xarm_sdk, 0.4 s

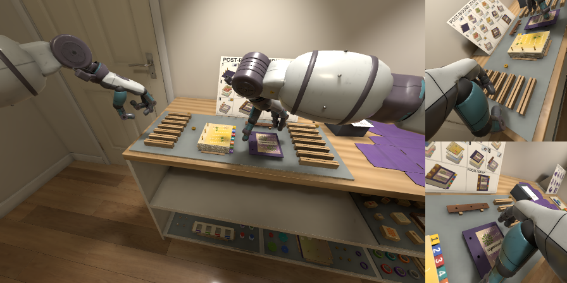R 787 -77 81, 1 0 -100, 64 -77 1, 119, tips 22 -21 148, 30 137 149, 6 137 151. L 741 388 121, -1 0 -100, -77 64 0, 16, tips 24 -33 133, 26 -84 135, 8 -55 93. Base. Camera 265 16 412, 78 15 -61, 18 -98 0
right.set_servo_cartesian([786.8, -77.3, 80.5, 179.7, -0.7, 40.1])
right.set_gripper_position(850)
right.move_thumb(21.8, -21.0, 147.5)
right.move_index(29.9, 136.8, 149.4)
right.move_middle(5.9, 137.0, 150.5)
left.set_servo_cartesian([741.5, 388.3, 121.3, 179.8, -0.3, -129.7])
left.set_gripper_position(116)
left.move_thumb(24.2, -32.6, 133.3)
left.move_index(25.6, -83.8, 135.2)
left.move_middle(8.5, -54.7, 92.5)
base.move(0.0, 0.0, 0.0)

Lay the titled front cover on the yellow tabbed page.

right.set_servo_cartesian([786.4, -92.0, 75.5, 179.3, -0.1, 10.2])
right.move_thumb(21.9, -21.1, 147.5)
right.move_middle(5.8, 136.8, 150.5)
left.set_servo_cartesian([741.7, 388.3, 121.3, 179.9, -0.3, -129.7])
left.set_gripper_position(115)
left.move_thumb(24.1, -32.2, 133.3)
left.move_index(25.6, -83.9, 135.1)
left.move_middle(8.5, -54.8, 92.6)
base.move(0.2, -0.1, 0.0)
